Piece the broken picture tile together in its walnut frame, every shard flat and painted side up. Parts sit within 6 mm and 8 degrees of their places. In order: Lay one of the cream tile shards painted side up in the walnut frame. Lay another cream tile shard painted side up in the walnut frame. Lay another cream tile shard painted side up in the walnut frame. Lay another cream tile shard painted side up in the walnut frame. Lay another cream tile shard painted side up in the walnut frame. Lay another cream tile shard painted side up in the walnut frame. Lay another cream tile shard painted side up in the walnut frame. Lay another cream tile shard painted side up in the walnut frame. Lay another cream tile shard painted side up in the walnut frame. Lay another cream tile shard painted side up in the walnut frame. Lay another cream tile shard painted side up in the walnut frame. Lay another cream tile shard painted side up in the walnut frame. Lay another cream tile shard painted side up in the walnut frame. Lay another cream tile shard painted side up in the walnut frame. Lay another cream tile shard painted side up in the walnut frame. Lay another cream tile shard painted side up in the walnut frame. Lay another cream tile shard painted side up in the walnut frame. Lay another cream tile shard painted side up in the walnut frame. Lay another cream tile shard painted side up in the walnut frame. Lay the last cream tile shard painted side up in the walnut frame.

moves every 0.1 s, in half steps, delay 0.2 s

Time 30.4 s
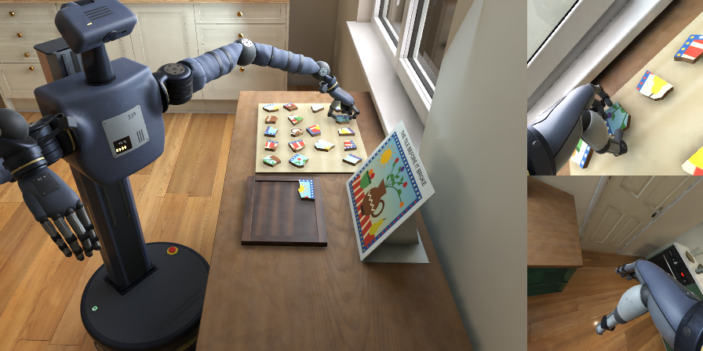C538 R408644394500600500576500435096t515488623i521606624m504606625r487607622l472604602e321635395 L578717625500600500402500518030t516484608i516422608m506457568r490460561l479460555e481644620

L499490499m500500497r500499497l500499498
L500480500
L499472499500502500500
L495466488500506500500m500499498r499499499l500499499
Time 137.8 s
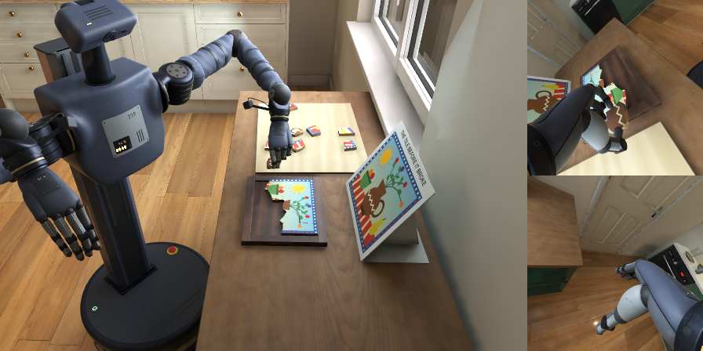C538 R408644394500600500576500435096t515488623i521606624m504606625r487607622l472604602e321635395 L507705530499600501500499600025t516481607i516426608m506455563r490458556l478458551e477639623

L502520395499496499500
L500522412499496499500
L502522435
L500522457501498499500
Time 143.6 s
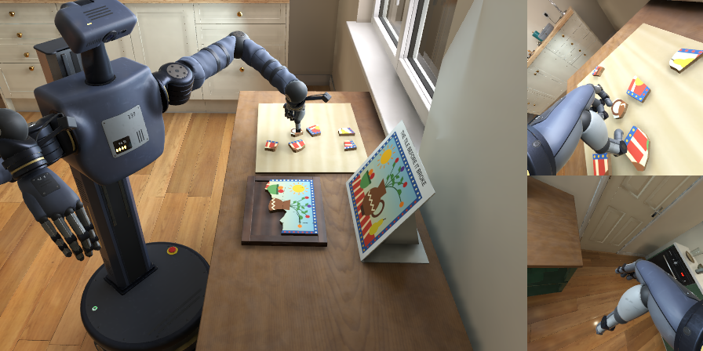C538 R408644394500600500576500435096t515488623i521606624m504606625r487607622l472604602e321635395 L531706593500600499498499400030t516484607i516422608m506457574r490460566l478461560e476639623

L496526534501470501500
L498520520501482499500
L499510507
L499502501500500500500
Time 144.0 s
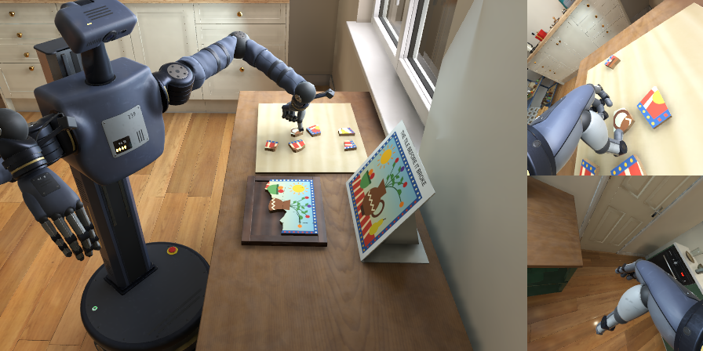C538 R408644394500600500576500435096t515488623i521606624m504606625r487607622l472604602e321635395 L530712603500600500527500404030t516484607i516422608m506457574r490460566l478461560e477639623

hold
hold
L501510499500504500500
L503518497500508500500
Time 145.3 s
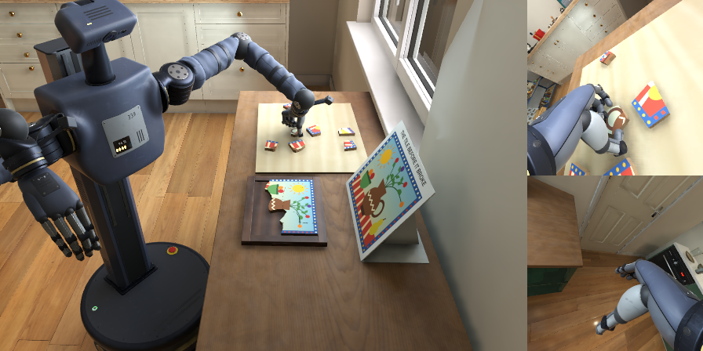C538 R408644394500600500576500435096t515488623i521606624m504606625r487607622l472604602e321635395 L531718603500600500525500403030t516484607i516422608m506457574r490460566l478461560e478639622

hold
Lt500498499i500503499
Lt500495498i500505498m500500497r500499498l501500498
Lt500493498i501507498r500500497
Li501507498m500500497l501500497
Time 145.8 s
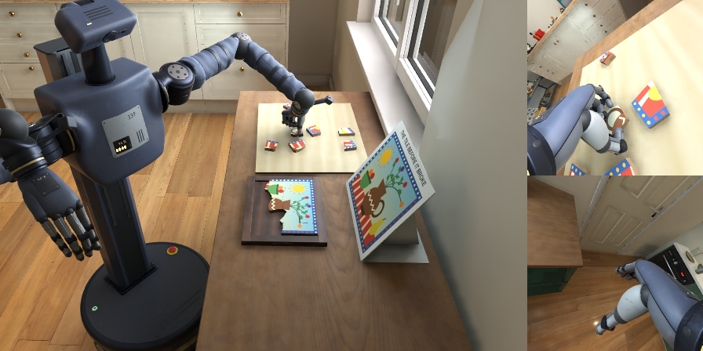C538 R408644394500600500576500435096t515488623i521606624m504606625r487607622l472604602e321635395 L531718603500600500525500403026t516482607i516425608m506457574r490460566l478461560e478639622

Lm500500497r500500497
Lm500500497r500500497l501500498
Lm500500497r500500497l500500498
hold
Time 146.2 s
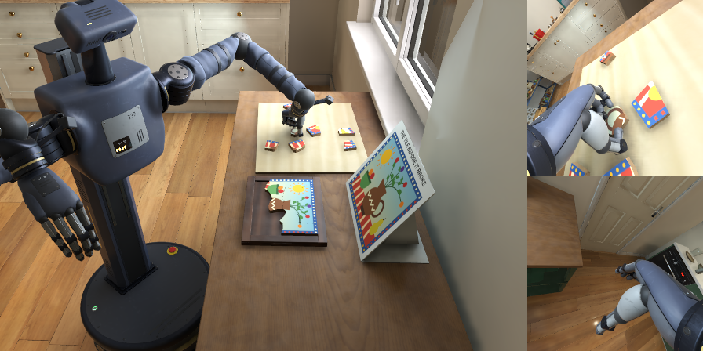C538 R408644394500600500576500435096t515488623i521606624m504606625r487607622l472604602e321635395 L531718603500600500525500403026t516482607i516425608m506457570r490460562l479461556e478639622

L500494500m500500497r500500497l500500498
L500488500
L500480500m500500497r500499497l500499498
L499472499500502500500
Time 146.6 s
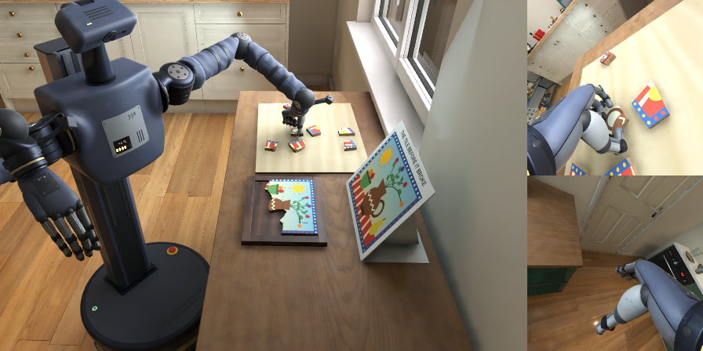C538 R408644394500600500576500435096t515488623i521606624m504606625r487607622l472604602e321635395 L531717603500600500525500403026t516482607i516425608m506456566r490460559l479461554e478639622

L496466489500510500500e491504508
L494464476500520500500m500499498r499499499l500499499e488500508
L492466458500534500500e493500505
L488470441501550501500
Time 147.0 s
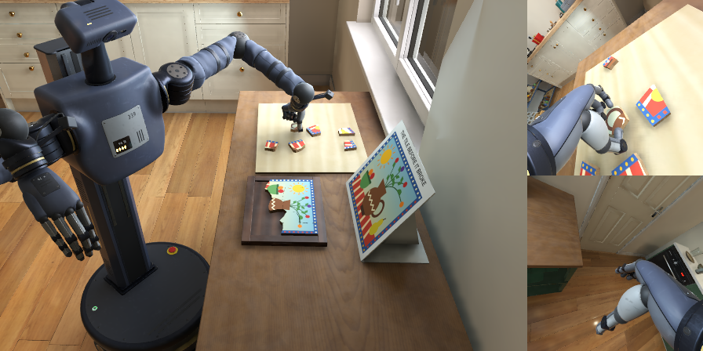C538 R408643394500600500576500435096t515488623i521606624m504606625r487607622l472604602e321635395 L530711601500600500520500402026t516482607i516425608m506456564r490459557l479460552e476639623

L484474422500566500500m500499500r500498499l500499499
L480482408500576500500
L480490399500584500500
L478496395499588501500
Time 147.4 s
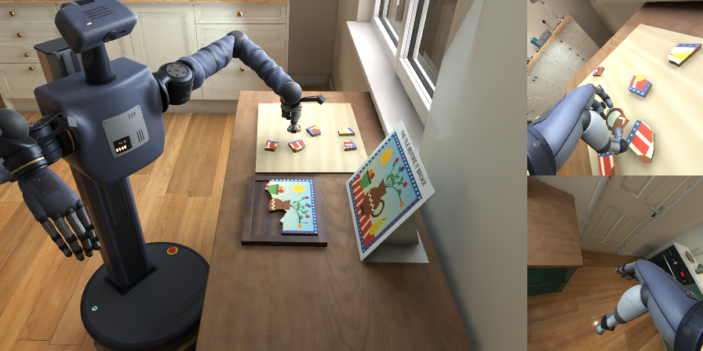C538 R408644394500600500576500435096t515488623i521606624m504606625r487607622l472604602e321635395 L527705587500600500479500402027t516482607i516425608m506455563r490458556l478458551e475639624

L478500392499590501500
L478500392497590500500
L478500392497590500500
L478500392497592500500
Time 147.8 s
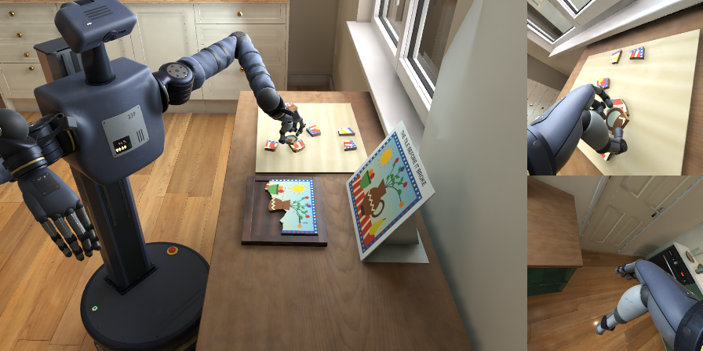C538 R408644394500600500576500435096t515488623i521606624m504606625r487607622l472604602e321635395 L523704564500600501423500436027t516482607i516425608m506455563r490457556l478458551e477639622

L478500392500592500500
L478500392500590500500
L479500391497590500500
L479500391496592502500
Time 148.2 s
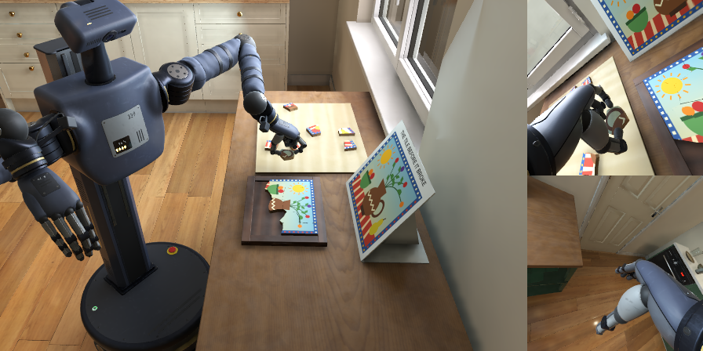C538 R408644394500600500576500435096t515488623i521606624m504606625r487607622l472604602e321635395 L518704541500600501400500499027t516482607i516425608m506455563r490457556l478458551e481640620

L479500394499592501500
L479500394499590501500
L481504392497590500500
L481508392497590500500e553526434
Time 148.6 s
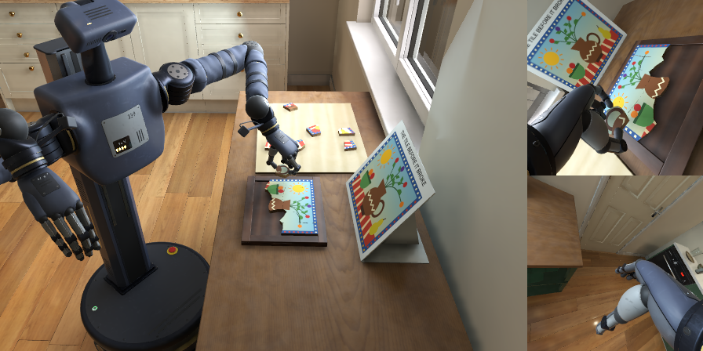C538 R408643394500600500576500435096t515488623i521606624m504606625r487607622l472604602e321635395 L513704517500600502422499563027t516482607i516425608m506455563r490457556l478458551e488644614

L481512398499584501500
L484514406499578501500
L485520420497566503500
L488522436497554500500
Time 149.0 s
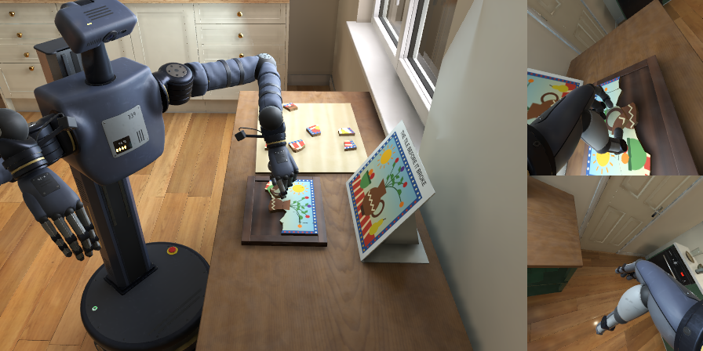C538 R408644394500600500576500435096t515488623i521606624m504606625r487607622l472604602e321635395 L508706495501600501476499597027t516482607i516425608m506455563r490457556l478458551e499651600

L492522455497538500500
L494520473500524500500
L498512487500512500500
hold
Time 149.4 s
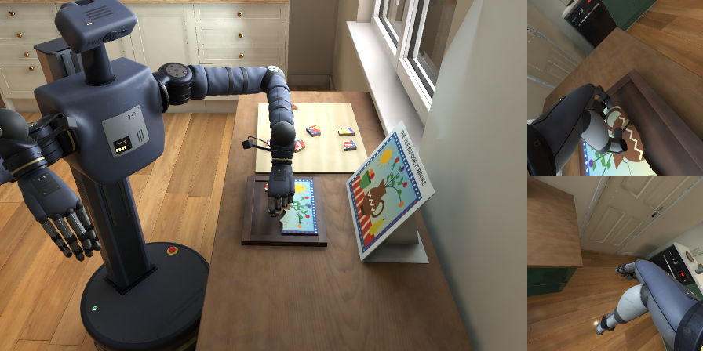C538 R408644394500600500576500435096t515488623i521606624m504606625r487607622l472604602e321635395 L506711482500600500512500599027t516482607i516425608m506455563r490457556l478458551e506656586

hold
hold
L500502500500500503500
L499506501503500505500
L499510501503500505500
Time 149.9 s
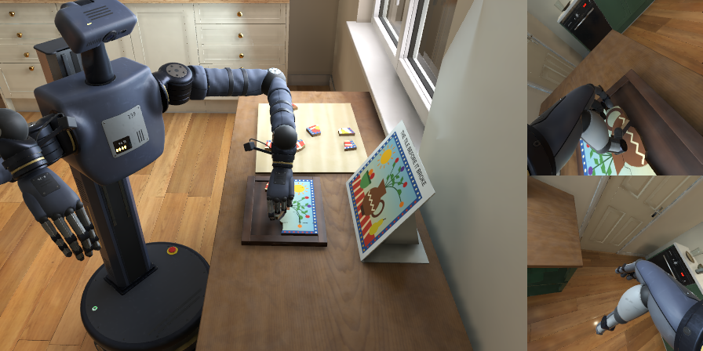C538 R408644394500600500576500435096t515488623i521606624m504606625r487607622l472604602e321635395 L506712481500600500515500599027t516482607i516425608m506455563r490457556l478458551e506657584

L500510500502500504500
L500510500
L503508503
L506506505
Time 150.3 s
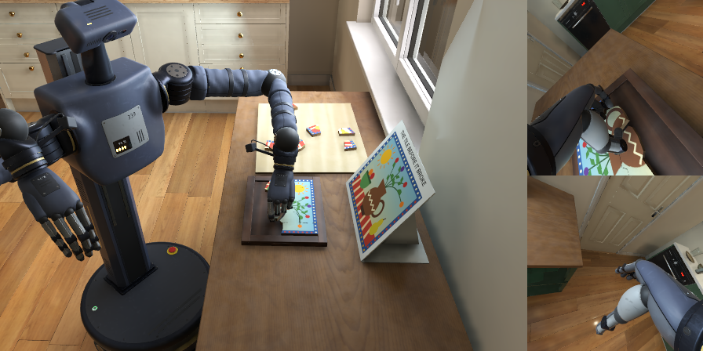C538 R408644394500600500576500435096t515488623i521606624m504606625r487607622l472604602e321635395 L506714482497600502515499599027t516482607i516425608m506455563r490457556l478458551e506658583

L506506505
L503508503
L504506501
L506504502
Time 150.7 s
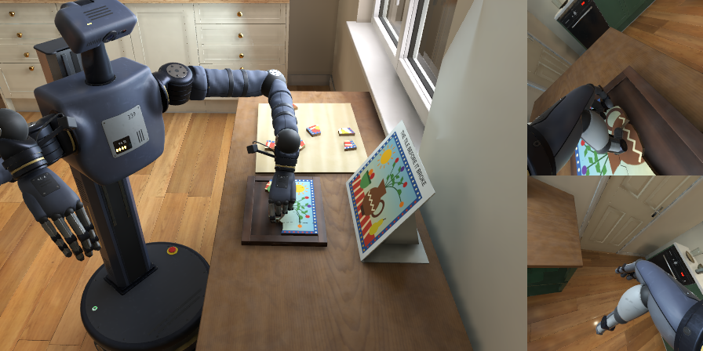C538 R408644394500600500576500435096t515488623i521606624m504606625r487607622l472604602e321635395 L507715482496600501515499599027t516482607i516425608m506455563r490457556l478458551e506658583

L506502502
hold
hold
Lt500494499i501507498
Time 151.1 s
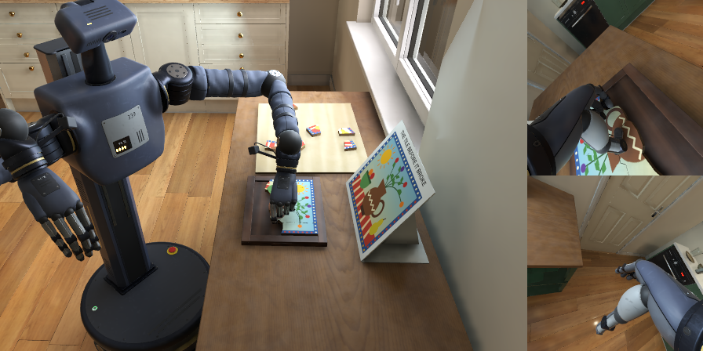C538 R408644394500600500576500435096t515488623i521606624m504606625r487607622l472604602e321635395 L508717483496600502515499599027t516482607i516425608m506455563r490457556l478458551e506659583

Lt500497499i501503499
Lt500501500i500499500
Lt499502500i499498500
Li499498500
hold
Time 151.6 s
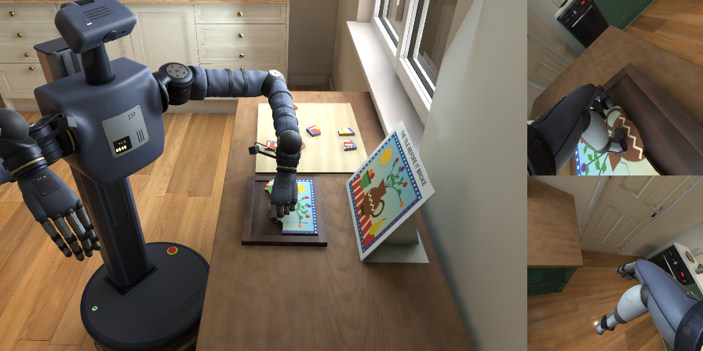C538 R408644394500600500576500435096t515488623i521606624m504606625r487607622l472604602e321635395 L508717483496600502515499599027t516482607i517425608m506455563r490457556l478458551e506659583

Lt500501501i500499500
Lt501501501
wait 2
L500484500
L500468503500498500500
L508460512500490500500m500501504r500501502l500501501
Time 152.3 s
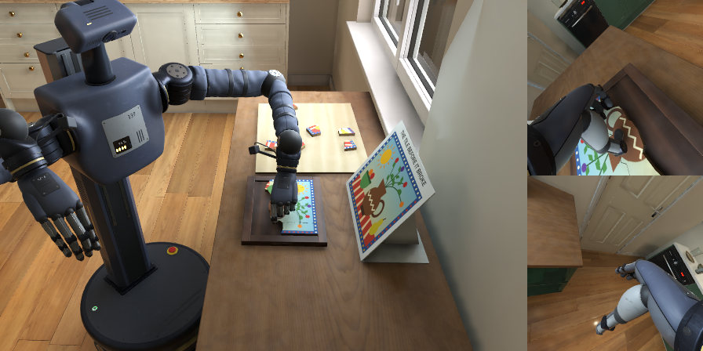C538 R408644394500600500576500435096t515488623i521606624m504606625r487607622l472604602e321635395 L508716483497600502515499599030t516484607i516422608m506455563r490457556l478458551e506658583

L516462525500482500500t500498499i500502500m500502511r500503510l501503509
L525464544500468500500t499498500l501503508
L533468559500454500500t500498499
L544474577500440500500
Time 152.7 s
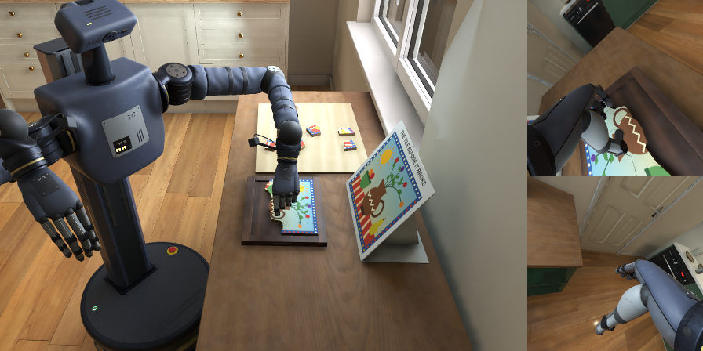C538 R408644394500600500576500435096t515488623i521606624m504606625r487607622l472604602e321635395 L509709485496600501508499600030t516484608i516423608m506456567r490459559l478459553e505655587

L554482590500428500500l500500501
L559490600501422499500
L563496604501418499500
L563500607501416499500
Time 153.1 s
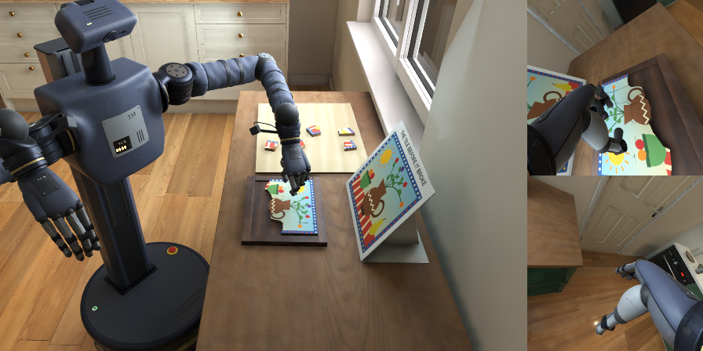C538 R408644394500600500576500435096t515488623i521606624m504606625r487607622l472604602e321635395 L519703501496600500466499594027t516482607i516424608m506457574r490460566l479461559e497650602

L562500605501416499500
L562500605501416499500
L563500604501414499500
L564502605501414499500
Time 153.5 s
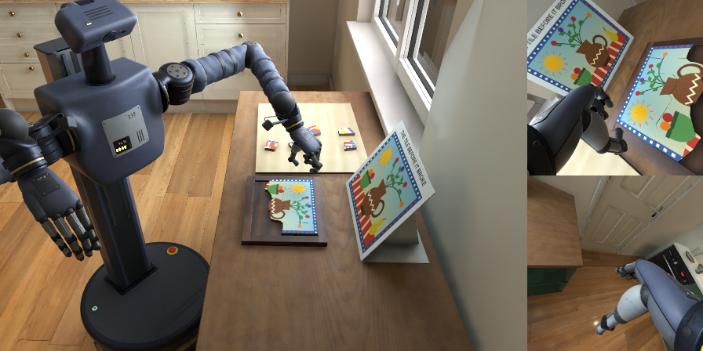C538 R408644394500600500576500435096t515488623i521606624m504606625r487607622l472604602e321635395 L532703524498600498418499557027t516482607i516424608m506457574r490460566l478461560e487644615

L564502605503416500500
L563502607503416500500
L563500607503416500500
L563500604501416501500
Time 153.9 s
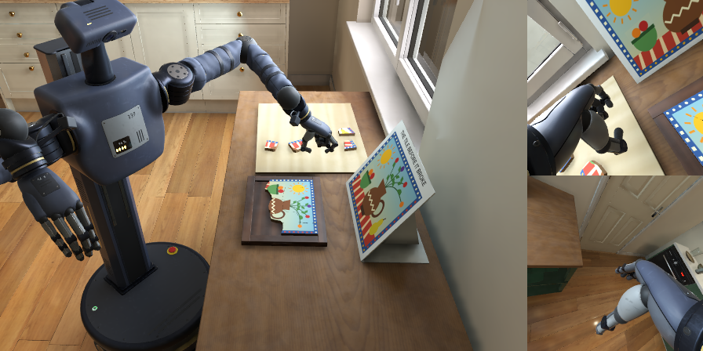C538 R408644394500600500576500435096t515488623i521606624m504606625r487607622l472604602e321635395 L546703547500600498400500497027t516482607i516424608m506457574r490460566l478461560e483641618

L563502604501414501500
L563508604503414503500
L563512604503416503500
Re501500501 L558518597501422501500e541520456
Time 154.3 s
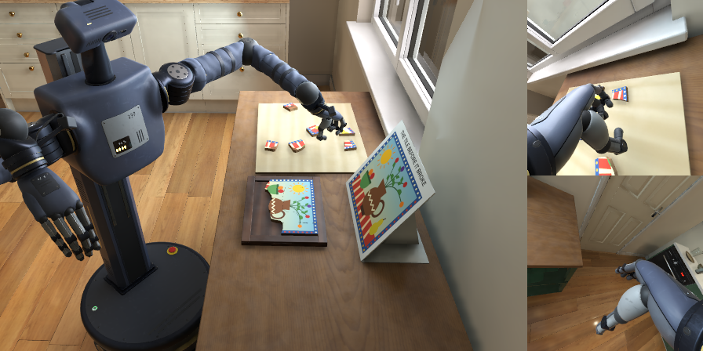C538 R408644394500600500576500435096t515488623i521606624m504606625r487607622l472604602e321635395 L559703570501600498421499439027t516482607i516424608m506457574r490460566l478461560e486643616

L553524587501428501500e545520449
L547526574501438501500e542520446
L536532559501450501500
L526530539501464501500
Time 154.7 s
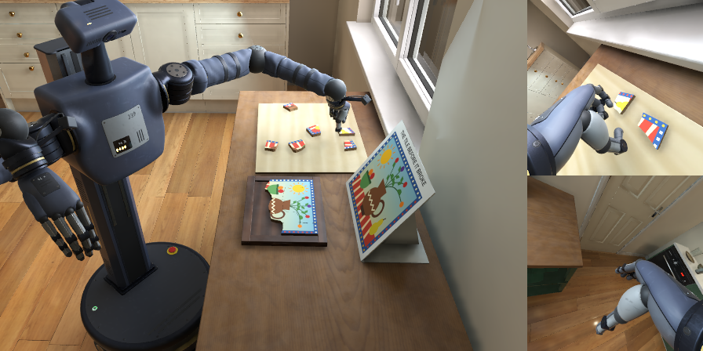C538 R408644394500600500576500435096t515488623i521606624m504606625r487607622l472604602e321635395 L572706592501600499468499405027t516482607i516424608m506457574r490460566l478461560e494647607

L516528525501478501500
L508518509501490499500
L503506503501496499500
hold
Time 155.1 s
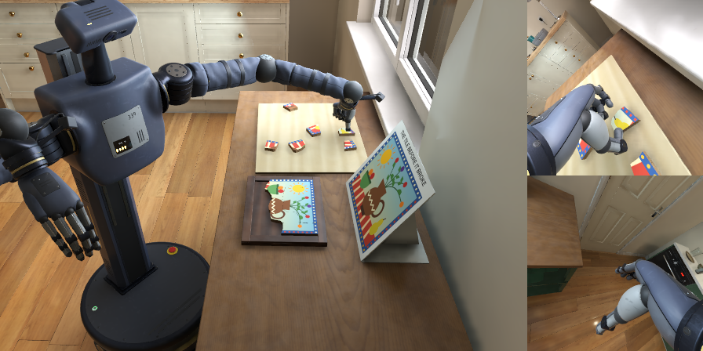C538 R408644394500600500576500435096t515488623i521606624m504606625r487607622l472604602e321635395 L578712602499600500497500400027t516482607i516424608m506457574r490460566l478461560e500651598

hold
hold
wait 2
L500500497
hold
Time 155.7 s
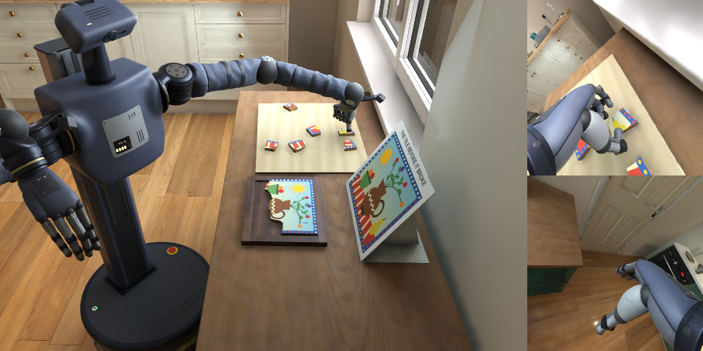C538 R408644394500600500576500435096t515488623i521606624m504606625r487607622l472604602e321635395 L579713602500600500499500400027t516482607i516424608m506457574r490460566l478461560e501652597

hold
hold
L500510500
L501518499500502500500
L501520499
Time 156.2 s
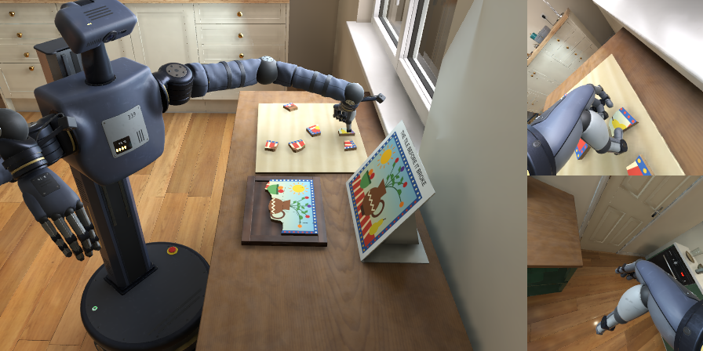C538 R408644394500600500576500435096t515488623i521606624m504606625r487607622l472604602e321635395 L579713602500600500498500400027t516482607i516424608m506457574r490460566l478461560e501652597

L500518500
L500514500
L500508500
hold
